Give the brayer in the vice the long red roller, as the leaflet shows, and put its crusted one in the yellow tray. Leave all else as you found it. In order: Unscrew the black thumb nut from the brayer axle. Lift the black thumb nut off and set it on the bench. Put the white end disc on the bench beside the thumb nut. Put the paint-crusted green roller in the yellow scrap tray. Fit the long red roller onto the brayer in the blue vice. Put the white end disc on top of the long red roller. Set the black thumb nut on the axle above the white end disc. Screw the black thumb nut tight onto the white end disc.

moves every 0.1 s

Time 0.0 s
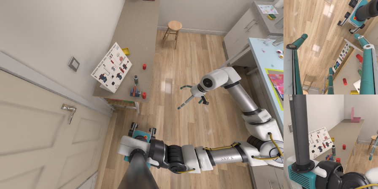C569 R584672307500600500403500526175t500404700i583548700m417548700e631614233

R498499499
R492501499500501500500t500506500i495497500m505497500
R481504499500502500500t500512500i490494500m510494500
R466508500500503500500t500511500i490494500m510494500
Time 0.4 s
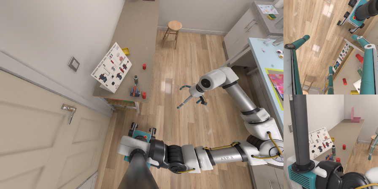C569 R581673307500600500404500527160t500414700i575543700m425543700e630613234

R452513500500504500500t500511500i491495500m509495500
R442516500500505500500t500511500i490495500m510495500e485485527
R436518500500505500500t500511500i491495500m509495500e481482531
R435518500500504500500t500511500i491495500m509495500
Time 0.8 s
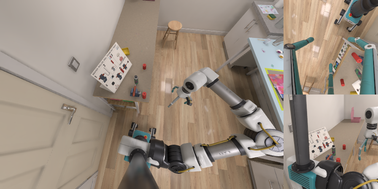C569 R563678308501600500405501532132t500428700i563536700m437536700e625608243

R435518499500504501500t500511500i491494500m509494500
R440517499500504501500t500511500i491494500m509494500
R448514499501505501500t500511500i490494500m510494500
R462510499t500511500i490495500m510495500
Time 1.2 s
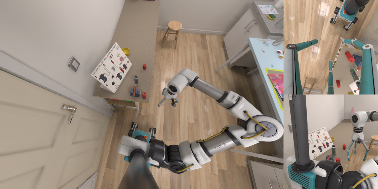C569 R546683307501600500407501536106t500442700i552530700m448530700e616602255

R478505499t500511500i490495500m510495500
R491502499500501501500t500512500i490494500m510494500
Rt500512500i490494500m510494500
R499499499t500512500i490494500m510494500
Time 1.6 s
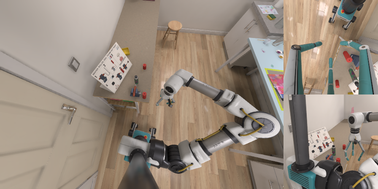C569 R541685307500600500408500538071t500460700i537521700m463521700e614601258

Rt500512500i489494500m511494500
Rt500511500i489494500m511494500
Rt500506500i495497500m505497500
R498498499t500503500i495497500m505497500
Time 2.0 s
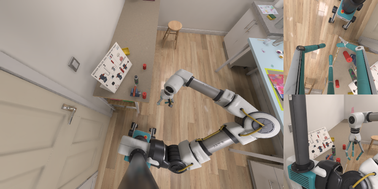C569 R541685307500600500408500538047t500472700i526515700m474515700e614601258

Rt500509498i489493497m511493497
R497498499t500501500i498499500m502499500
R498498499
Rt500495501
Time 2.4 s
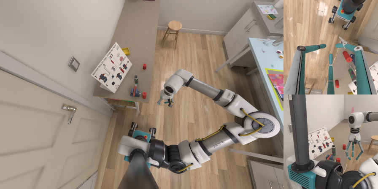C569 R541685307500600500408500538040t500474700i523513700m477513700e614601258

hold
hold
hold
B501498503
B502494509
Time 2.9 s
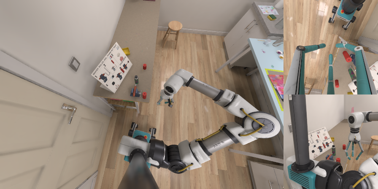C569 R541684307500600500408500538042t500472700i524514700m476514700e614601258

B504490516
B505486522
B507482527
B509478533
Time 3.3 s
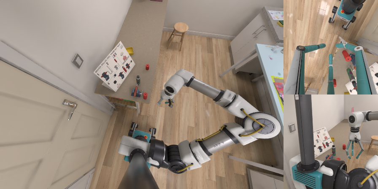C569 R542685307500600500408500538042t500472700i524514700m476514700e615602256

B510475538
B512472544
B513469549
B515466554
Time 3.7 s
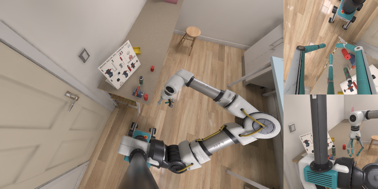C569 R542685307500600500408500538042t500472700i524514700m476514700e614602255

B516463558
B517460562
B519457567
B520455570
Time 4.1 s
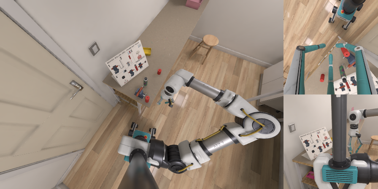C569 R542685307500600500408500538042t500472700i524514700m476514700e614602254

B521454573
B522452576
B523450579
B523449581
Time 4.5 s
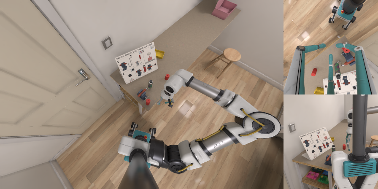C569 R541685307500600500408500538042t500472700i524514700m476514700e615601258

B524448582
B524448583
B524448583
B524447584
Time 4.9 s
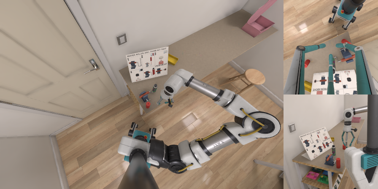C569 R541685307500600500408500538042t500472700i524514700m476514700e612601254

B525447584
B525447583
B524448582
R498499499 B523449580
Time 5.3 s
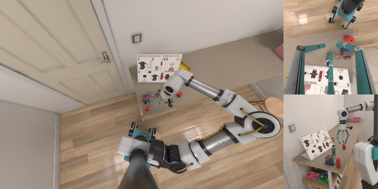C569 R540685307500600500408500538042t500472700i524514700m476514700e613601258

B522451578
B522452576
B521454573
B520456570
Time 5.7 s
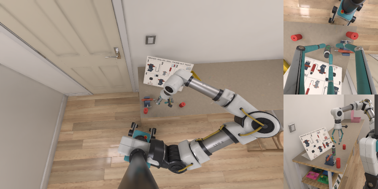C569 R540685307500600500408500538042t500472700i524514700m476514700e611601255

B519458567
B517460563
B516463558
B515466553
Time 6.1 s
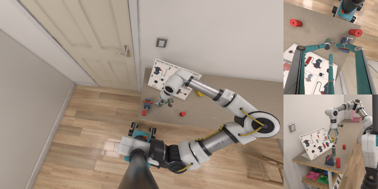C569 R540685307500600500408500538042t500472700i524514700m476514700e613601259

B513469549
B511472544
B510475538
B509479533
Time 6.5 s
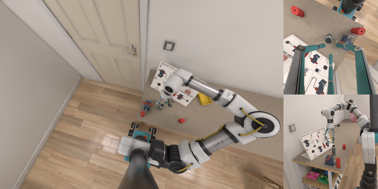C569 R540685307500600500408500538042t500472700i524514700m476514700e612601257

B507483527
B505487521
B504490515
B503494509
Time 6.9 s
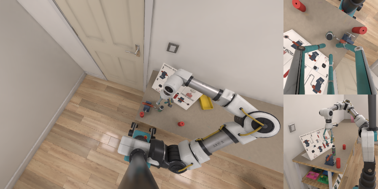C569 R540685307500600500408500538042t500472700i524514700m476514700e612601258

hold
hold
hold
hold
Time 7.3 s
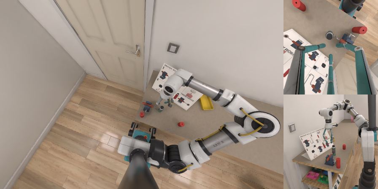C569 R540685307500600500408500538042t500472700i524514700m476514700e613601259

hold
hold
hold
hold
R501499492500499500500
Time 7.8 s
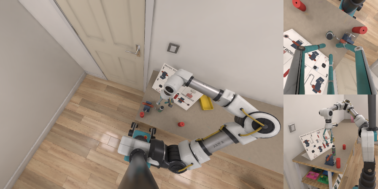C569 R541685307500600500408500538042t500472700i524514700m476514700e614601258

R504500484500498500500
R506500477500497500500
R506500475500497500500
R504500481
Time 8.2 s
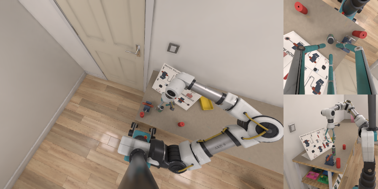C569 R542685302500600500407500536042t500472700i524514700m476514700e617602254

hold
hold
hold
hold
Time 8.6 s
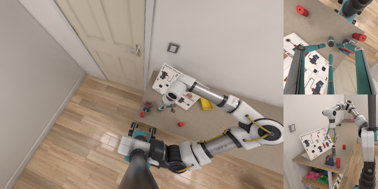C569 R543685299500600500406500535042t500472700i524514700m476514700e618603252

R498508499
R498518498
R498527498
R498531498500501500500
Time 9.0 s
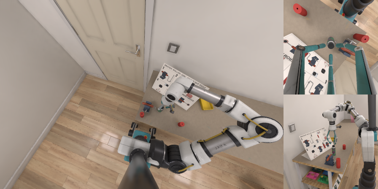C569 R543691299500600500406500535042t500472700i524514700m476514700e618605254

R498528498
R498523499
R498514499
hold
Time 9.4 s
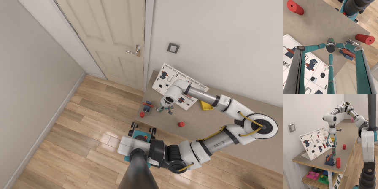C569 R543699298500600500407500536042t500472700i524514700m476514700e619607257

hold
hold
hold
Rt500506500i495497500m505497500
hold
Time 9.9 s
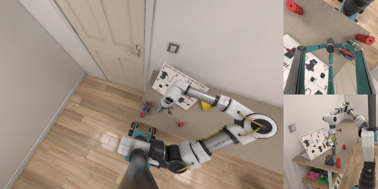C569 R543699298500600500407500536036t500476700i521512700m479512700e619608257

Rt500506500i495497500m505497500
Rt500505500i495497500m505497500
Rt500505498i494496498m506496498
Rt500510497i489493496m511493496
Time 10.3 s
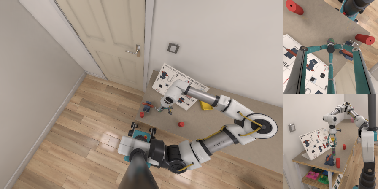C569 R543699298500600500407500536025t500481699i516510699m484509699e619608257

R499499500500496499500t500514495i483490493m516490493e501499498
R499499500500489499500m516491494e502501499
R499498500501480500500
R499498499500472500500i484488493
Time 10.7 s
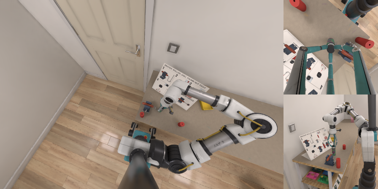C569 R543699298500600500402500522023t500482699i514511699m485508699e619608257

R499498500500467500500t500508498i490490496m510496497
R499498500500465500500t500509498i490488496m513496496
R499498500500462500500t500511497i488487495m516496495e505509500
R499498500501458500500t500512496i488484494m518497494
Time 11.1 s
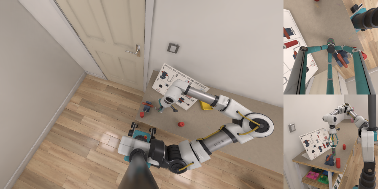C569 R543699298500600500402500481022t500483699i512514699m484504699e620611258

R499498500501451500500i489481493m519499494
R499498499500442500500i491478494m519502495
R499498498500436500500i492476493m518505495e506515502
R499498498500433500500m519508496
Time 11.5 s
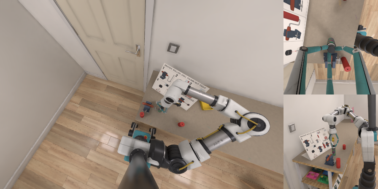C569 R543699298499600500433499426021t500484698i513514699m485504698e622615259

R499498498501432499500
R501499498500431499500e506514502
R502499498500431499500t500510497i487479493m515499495
R503498499500431500500
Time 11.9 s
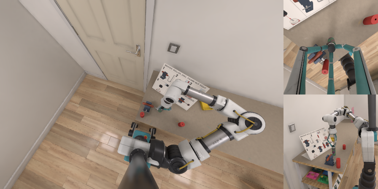C569 R543699298500600500505500400022t500484698i518511699m488509698e624619261

R503499500500431500500e506515501
R503499501501432500500
R502499501501432500500
R502499502501432500500e504514502
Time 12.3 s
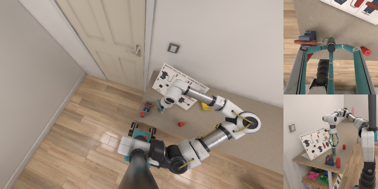C569 R543699298499600499574500433022t500483698i517511699m488508698e625624262

R502499503501432499500m514500496
R501498503501432499500e503510503
R501498503501432500500
R500499504501431500500i486480493m513501496
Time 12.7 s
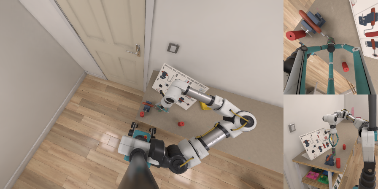C569 R543699298500600499600500495022t500482699i517510699m488508698e625628264

R499499504501431500500e502510502
R498499504501431500500
R497498503500432500500
R497498503500432500500e502511502
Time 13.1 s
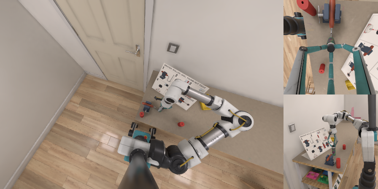C569 R543699298500600499567500574022t500482699i517510699m489509698e624631265

R496498502500432500500i486482493m511500497
R495499502501432500500
R495499501500431500500e502512502
R495498500500431500500e503510500
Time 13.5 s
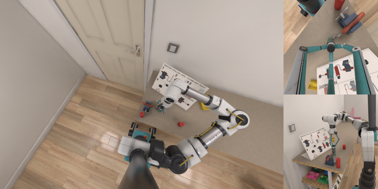C569 R543699299500600500495500600022t500482699i517510699m489509698e623634267

R496498500500431500500e502510500
R496498499500432500500i485482492m510499497e502511500
R496499498500443500500e502509499
R496499498500464500500e504507497
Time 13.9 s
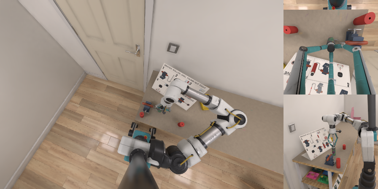C569 R543699299500600500431500572022t500482699i517510699m489509698e624637267

Rt501512496m509499497
hold
hold
hold
R498498497499500500500t501509498i488487495m506500499
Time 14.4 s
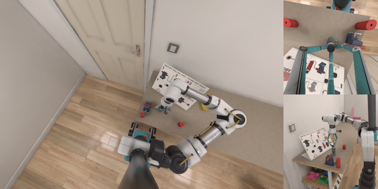C569 R543699299500600501425500566022t500482699i517510699m489508698e624638267

Rt500503499i496496498m502500499
Rt500499500i501500500m499500500
Rt500499500m499501500
Rt500498500i502500500m499501500
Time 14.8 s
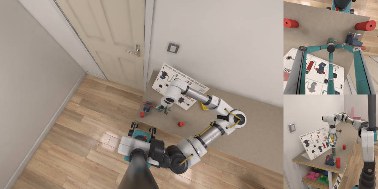C569 R543699298500600500424500565026t500480699i518511699m486509699e624638267

Rt500498500i502501500
Ri502501500m500501499
Rt500500499i501500500
R498499499500504500500t500501500m501501499
R498499499500523500500
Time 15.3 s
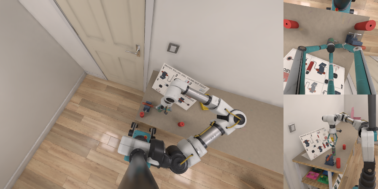C569 R543699298500600500427500568029t500479699i520511699m485510698e624638267

R498499499500546500500m501500500
R499499499500562500500e503493493
R499499499500570500500
R499499500500572500500
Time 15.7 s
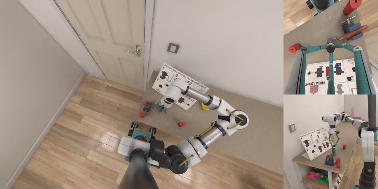C569 R543698298500600500486500599029t500479699i520511699m485511698e624635266

R499499500500573500500e502489492
R499499500500573500500
R498499499500573500500m500499500
R498499499500573500500e501491494
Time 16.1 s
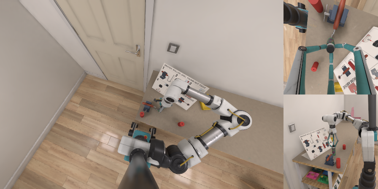C569 R543699299500600500556501583029t500479699i520511699m485511698e625632266

R498499500500573499500
R498499499500573499500
R499499499500573499500m501498500e502488492
R499499499500573500500
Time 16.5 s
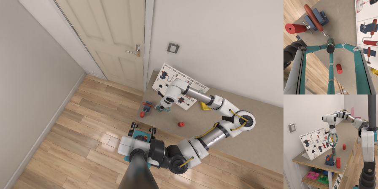C569 R543699298500600499600500504030t500479699i520511699m485512699e624628264

R499498499501573500500
R498498499501573500500m501497499e500488492
R498499499500573500500m501496499
R498499500500573500500
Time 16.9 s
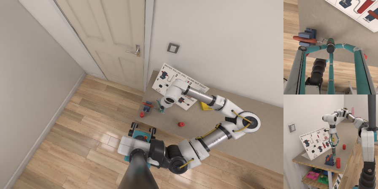C569 R543699298500600500570500429030t500479699i520511699m484511699e624624263

R498500500500573500500m502496499e500489493
R499499500500573500500
R499499500500574500500m502496499
R498499500500574500500m502495499e498487493
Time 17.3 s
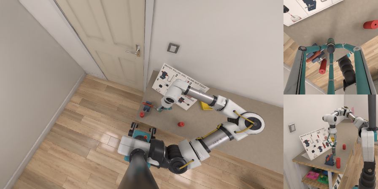C569 R543699298499600500493500400029t500479699i520511699m484511699e623620261

R499499500500573499500m502495499
R499499500500573499500
R499499499500573500500m503496499e497486492
R499499499500573500500
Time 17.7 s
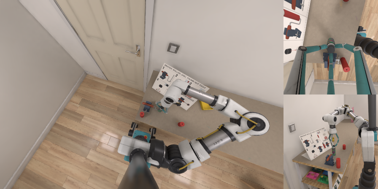C569 R543699299500600500421500438029t500479699i520511699m485510698e622615260

R499499499500573500500
R499499499500573500500e496485492
R499499500500569500500m503497499
R500498499500550500500
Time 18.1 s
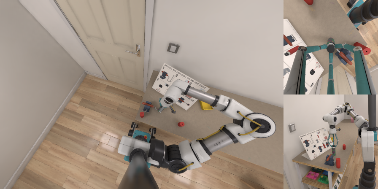C569 R543699299500600500400500505028t500479699i520511699m486509698e620609258

R499498499500528500500
hold
hold
R499499499
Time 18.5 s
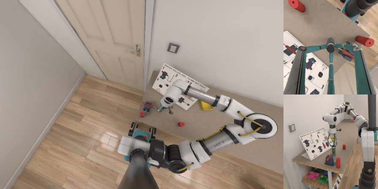C569 R543699299500600500404500530028t500479699i520511699m486510698e619608257

Rm501497499
R499499499500499500500t500503501i496498500m497499501
R499499499500497500500
R499499499500495500500t500499500i499500500
R499499499500494500500t500503498i495497498m505497498
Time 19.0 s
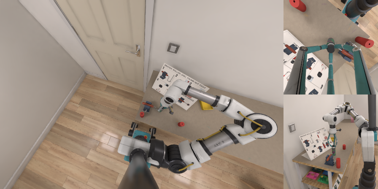C569 R543699298500600500404500527027t500480700i518511700m483510699e619608257

R499499499500483500500t500505498i493496498m508495498
R499499499500463500500i493496498e505510501
R499499499500444500500t500506498i492495497m509495497
R499499499500433500500t500507498i491493496m511495496
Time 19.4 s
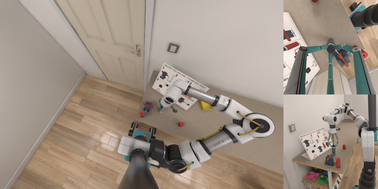C569 R543699298500600500401500483024t500482698i515511699m484508699e620610258

R499499499500429500500t500507498i491492496m512495496e507517503
R500499499500427500500m513496496
R499499500501427500500t500508498i491491496m514495495
R499499500501427500500t500509497i489490495m516494494e507516502
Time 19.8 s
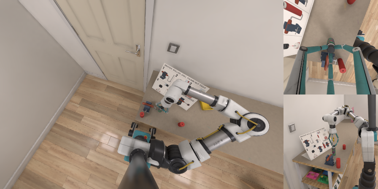C569 R543698298499600500438499422023t500483698i515511699m484508699e622616259

R499499499501427500500t500510497i487489495m517493494
R500499499500427499500m518492494
R500499499500427499500i487488494e506516503
R500499500500427500500t500510497
